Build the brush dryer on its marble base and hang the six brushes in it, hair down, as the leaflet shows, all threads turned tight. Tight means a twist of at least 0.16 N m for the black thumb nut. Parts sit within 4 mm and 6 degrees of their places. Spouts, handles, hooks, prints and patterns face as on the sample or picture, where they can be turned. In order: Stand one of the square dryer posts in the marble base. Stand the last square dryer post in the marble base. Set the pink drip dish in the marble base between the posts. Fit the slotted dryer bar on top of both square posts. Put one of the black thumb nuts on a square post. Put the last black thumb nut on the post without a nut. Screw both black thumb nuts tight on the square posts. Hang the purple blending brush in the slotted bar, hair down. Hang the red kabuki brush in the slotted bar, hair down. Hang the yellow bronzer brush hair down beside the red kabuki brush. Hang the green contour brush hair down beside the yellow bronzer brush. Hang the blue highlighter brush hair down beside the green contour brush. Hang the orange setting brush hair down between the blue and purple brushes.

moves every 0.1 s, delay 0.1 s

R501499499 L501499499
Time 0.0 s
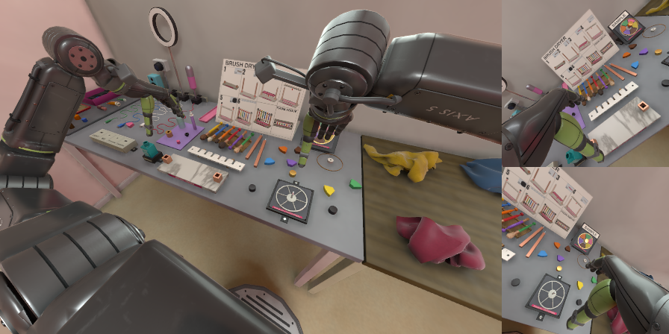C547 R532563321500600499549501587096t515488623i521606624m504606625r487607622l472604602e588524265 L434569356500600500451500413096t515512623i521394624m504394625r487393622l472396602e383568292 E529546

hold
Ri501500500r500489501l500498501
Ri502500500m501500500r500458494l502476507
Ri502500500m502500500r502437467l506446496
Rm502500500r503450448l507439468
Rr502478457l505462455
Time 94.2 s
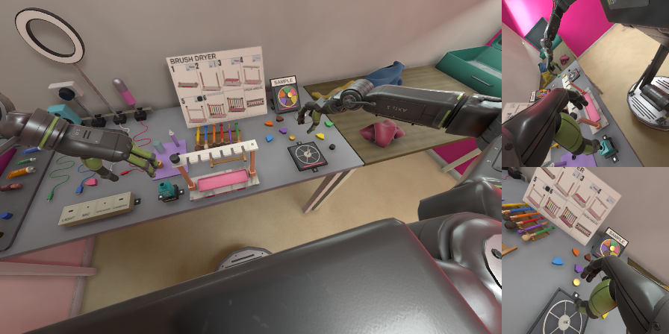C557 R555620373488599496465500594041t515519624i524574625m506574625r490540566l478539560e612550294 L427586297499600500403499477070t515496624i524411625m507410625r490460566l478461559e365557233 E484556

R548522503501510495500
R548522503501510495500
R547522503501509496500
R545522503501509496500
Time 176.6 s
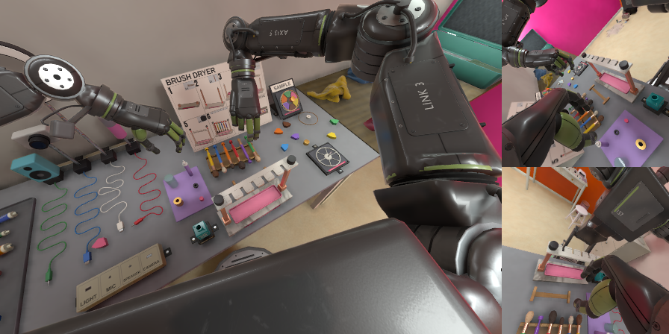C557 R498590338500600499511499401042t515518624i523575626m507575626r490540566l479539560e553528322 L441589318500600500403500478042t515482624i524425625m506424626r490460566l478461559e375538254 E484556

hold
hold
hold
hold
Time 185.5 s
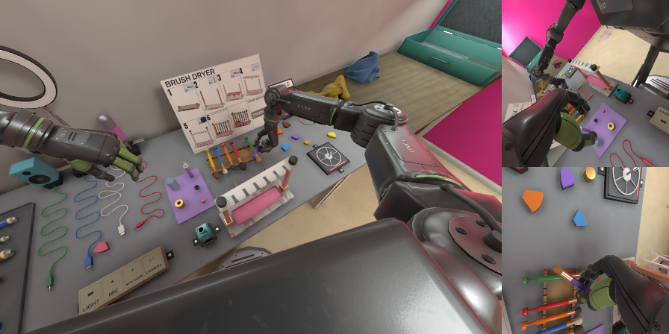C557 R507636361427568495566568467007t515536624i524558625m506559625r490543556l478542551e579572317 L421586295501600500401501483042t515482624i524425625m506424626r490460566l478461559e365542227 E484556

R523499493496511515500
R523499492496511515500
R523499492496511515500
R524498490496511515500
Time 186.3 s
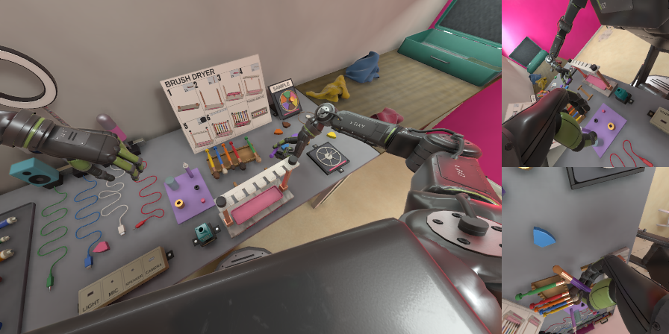C557 R525633354407534516519580443007t515536624i524558625m506559625r490543556l478542551e603575299 L421586296501600500401501483042t515482624i524425625m506424626r490460566l478461559e365542228 E484556

R530494471491512512500
R530494470491512512500
R530494470491512512500
R530493470491512512500
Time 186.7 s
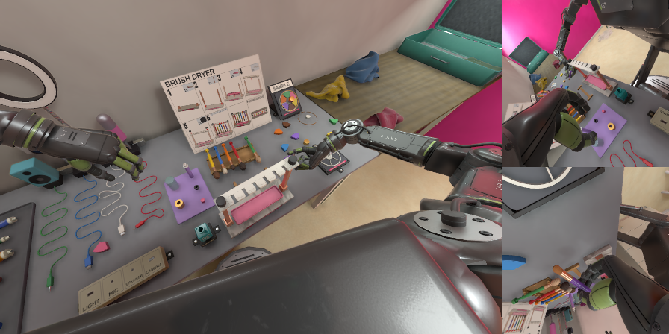C557 R538631343407520530494573432007t515536624i524558625m506559625r490543556l478542551e615569285 L421586296501600500401501483042t515482624i524425625m506424626r490460566l478461559e364542228 E484556

R530493470491512512500
R526493470491512512500
R520493471491512512500
R511493473491512512500
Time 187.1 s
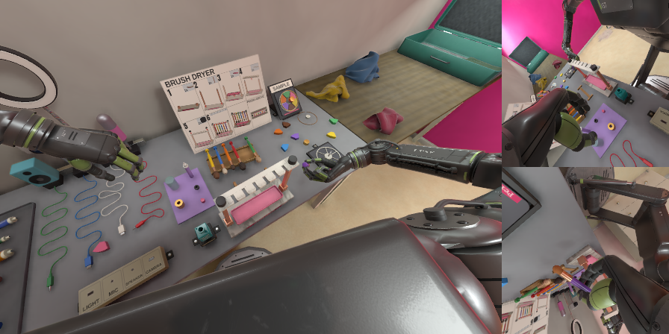C557 R550628331411509545469560427007t515536624i524558625m506559625r490543556l478542551e623558274 L421586296501600500401500483042t515482624i524425625m506424626r490460566l478461559e364542228 E484556

R500493475492512512500
R490493477492512512500t501510497i499493498m500493497
R482493478492512512500
R477493478492512512500
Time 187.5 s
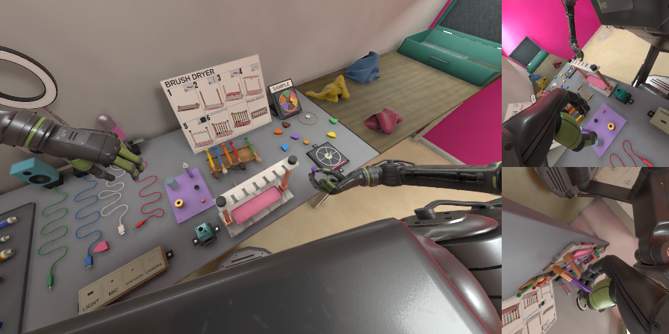C557 R552625321420501560446543428007t515536624i524558625m507559625r490543556l478542551e624551271 L421586296501600500401500483042t515482624i524425625m506424626r490460566l478461559e364542228 E484556

R475493478491512512500
R474493479491512513500
R474493479492512513500
R474493480492512512500
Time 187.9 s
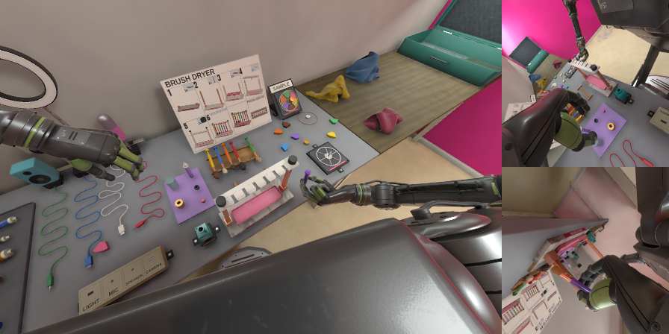C557 R541622312435496576425520437007t515536624i524558625m507558625r490543556l478542551e624554270 L421586296501600500401500483042t515482624i524425625m506424626r490460566l478461559e364542228 E484556

R473493483492512512500
R474493488493510511500
R480495497496506507500
R487497502498502503500
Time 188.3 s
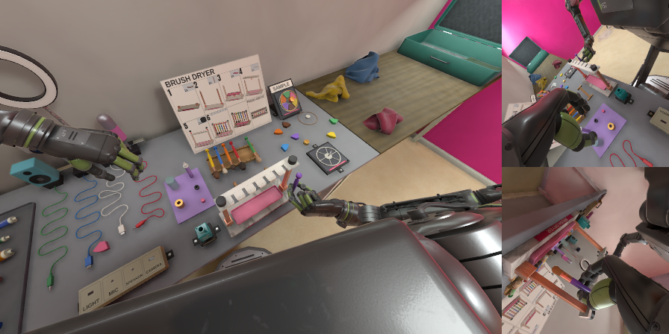C557 R531619307448495585415502448007t515536624i524558625m507558625r490543556l478542551e624560271 L421586296501600500401500483042t515482624i524425625m506424626r490460566l478461559e365542229 E484556

R494498503
hold
R501500500500500500500
hold
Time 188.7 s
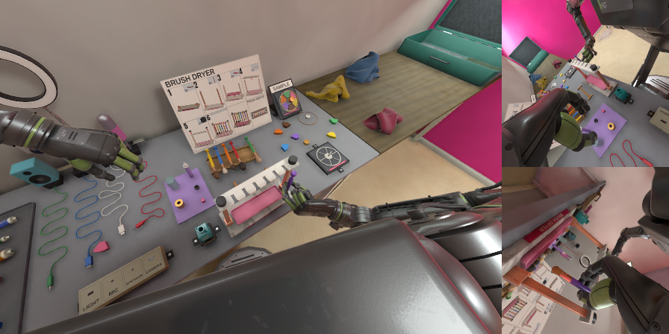C557 R528619308450495586414498450007t515536624i524558625m507558625r490543556l478542551e623563271 L421586296501600500401500483042t515482624i524425625m506424626r490460566l478461559e365542228 E484556

R500499499
hold
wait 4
R500500500
hold
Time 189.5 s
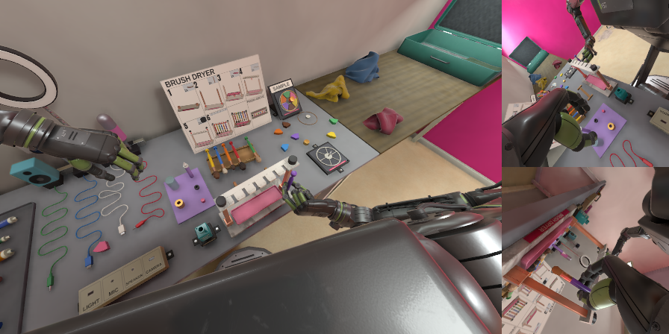C557 R528619308450495586414498450007t515536624i524558625m507558625r490543556l478542551e623563271 L421586296501600500401501483042t515482624i524425625m506424626r490460566l478461559e365542228 E484556

hold
R497499502
R495500505500501499500
R494500507
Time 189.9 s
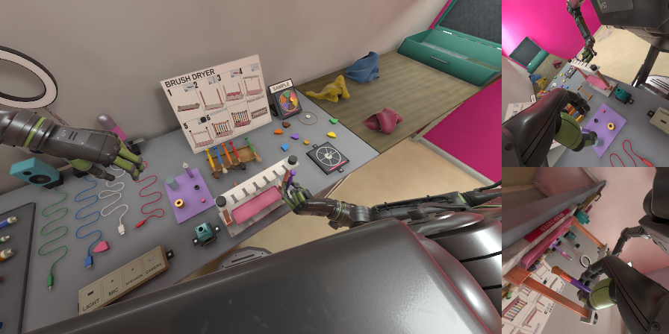C557 R527619309450496587413499450007t515536624i524558625m507558625r490543556l478542551e623564272 L421586296501600500401500483042t515482624i524425625m506424626r490460566l478461559e365542228 E484556

R493500508499500499500
R493500509
R493499509
R494500507
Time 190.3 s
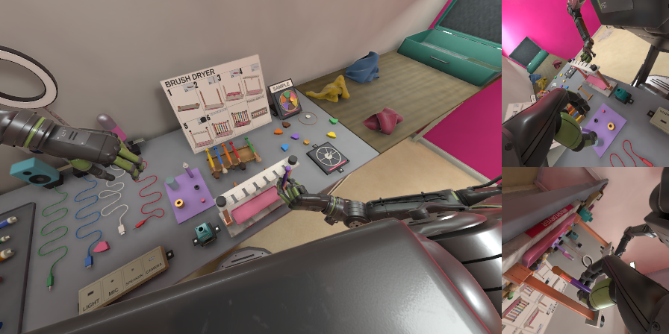C557 R524620313450497587413499450007t515536624i524558625m507558625r490543556l478542551e622567273 L421586296501600500401500483042t515482624i524425625m506424626r490460566l478461559e365542228 E484556

R495501506
R497501504
R499501502
hold
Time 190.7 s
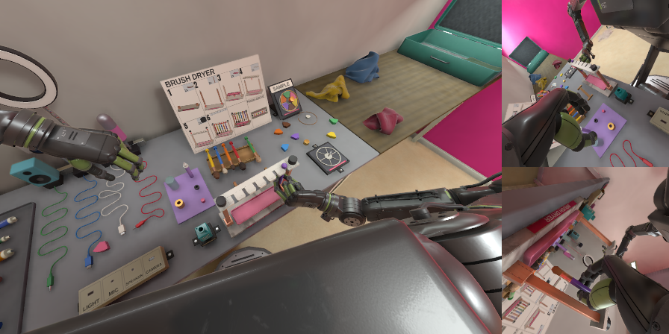C557 R522620315450497587413499450007t515536624i524558625m507558625r490543556l478542551e621569273 L421586296501600500401501483042t515482624i524425625m506424626r490460566l478461559e365542228 E484556

hold
Rt502511497m499494497
hold
Rt502508498i499496498m499496498
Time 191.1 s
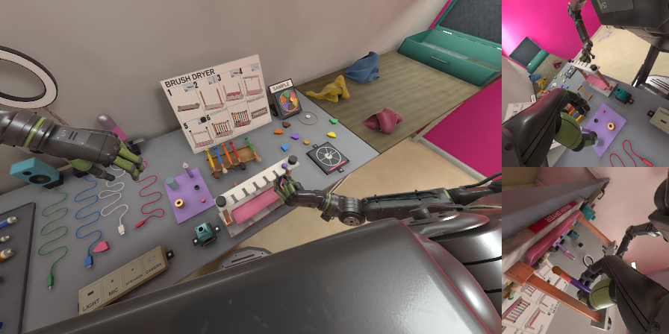C557 R522621315450497587413499450007t515535624i524557625m507558625r490543556l478542551e621569273 L421586296501600500401501483042t515482624i524425625m506424626r490460566l478461559e365542228 E484556

Rt500503499i500499499m500499499
R500500499500500501500t500499500i500501500m501501500
Rt500497499i500503500m501503500
R500499499500500500500t500495499i500505500m500505500
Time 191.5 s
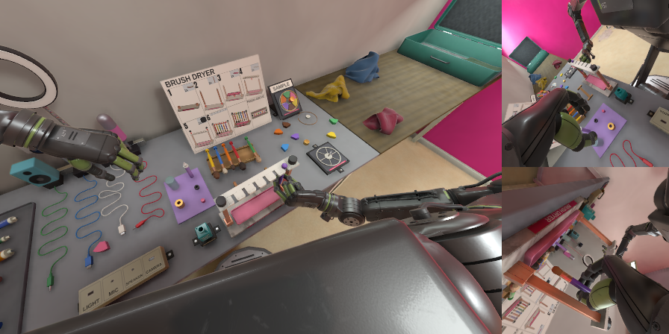C557 R522621315450496587413499450010t515534624i524558625m507559625r490543556l478542551e621569273 L421586296501600500401501483042t515482624i524425625m506424626r490460566l478461559e365542228 E484556

R500499499500500499500t500496500
Ri500503500m500503500r500499504l500498503
Rr500498504
Rr500499504l501499503
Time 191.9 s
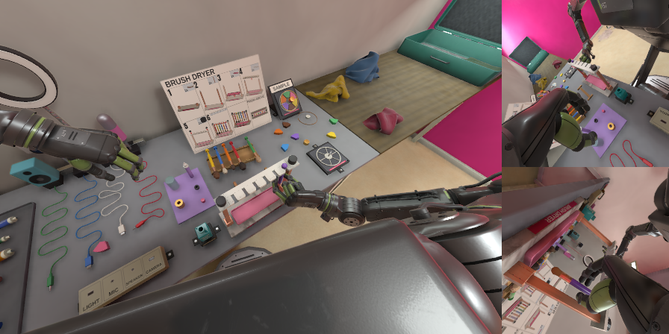C557 R522621315450497587413499450018t515531624i524563625m507564625r490542558l478541552e621569273 L421586296501600500401501483042t515482624i524425625m506424626r490460566l478461559e365542228 E484556

R501499499
R505499492
R511500485t500498500
R521503482498498500500r500499501l500500502
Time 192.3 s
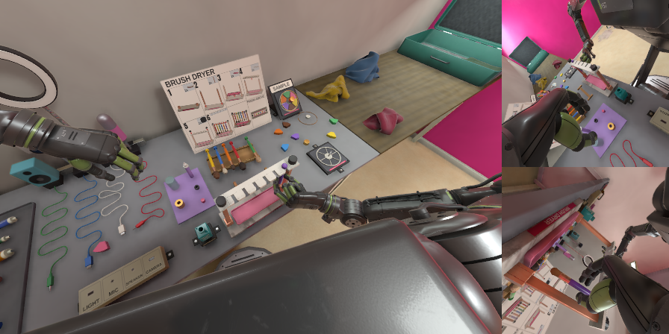C557 R525621312450497587413499450019t515530624i524563625m507564625r490542561l479541554e622567272 L421586296501600500401501483042t515482624i524425625m506424626r490460566l478461559e365542228 E484556

R530506485495496499500i500501500m499500500r500499503l500498503
R538510499491493497500r500498503l500499504
R542513513488490496500r500499503l501499503
R540512524487488496500r500500502 L500499500
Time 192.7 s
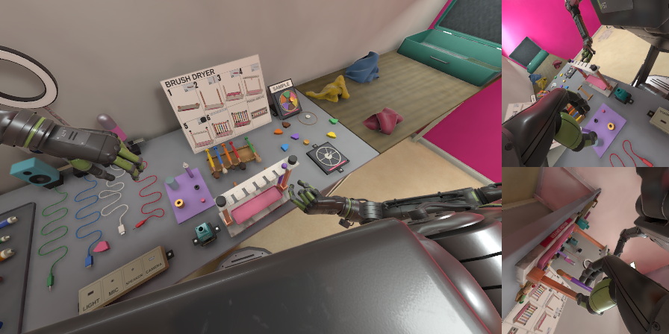C557 R537625310444507582417496444020t515529624i524564625m506564625r490540564l478539558e624559271 L421586296501600500401501483042t515482624i524425625m506424626r490460566l478461559e365542229 E484556

R534509528486488496500
R528505529485489496500r500500501l500500501
R521501528485489497500r500500501
R510498528484490496500
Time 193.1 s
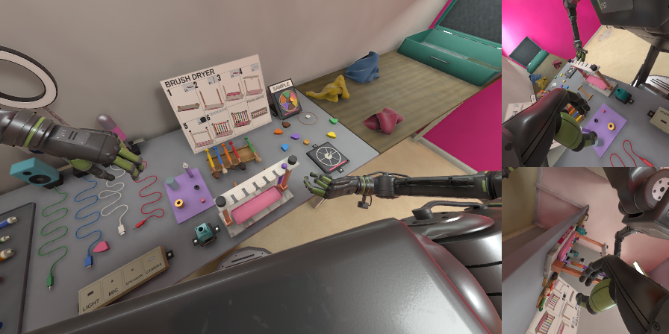C557 R552629323429528565430486430020t515529624i524564625m506564625r490540566l479539560e624556272 L421586296501600500401500483042t515482624i524425625m506424626r490460566l478461559e364542228 E484556

R498498529483492494500
R483498528484495491500 L499499499500501500500
R470498527484498489500
R462498526485501488500e488516521
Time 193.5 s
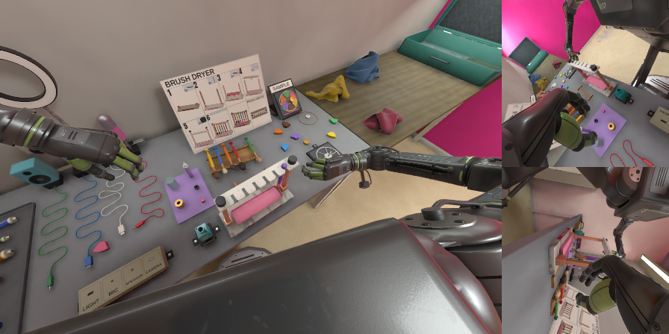C557 R546629334429550549434477428020t515529624i524564625m506564625r490540566l479539560e620564277 L421586296500600500401500484042t515482624i524425625m506424626r490460566l478461559e364542229 E484556

R458498525485502488500e484515527
R457498524486502488500
R457499524486501487500
R457499525485501487500
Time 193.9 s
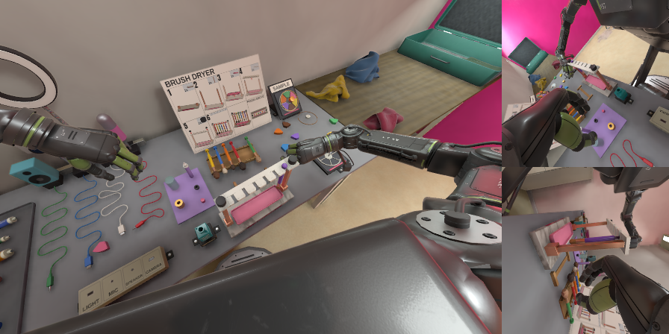C557 R530630344439569539429475434020t515529624i524564625m506564625r490540566l479539560e615569287 L421586296500600500401500484042t515482624i524425625m506424626r490460566l478461559e365542228 E484556

R456499525485502487500
R457499524486502487500
R457500522486502487500
R458501518486504487500
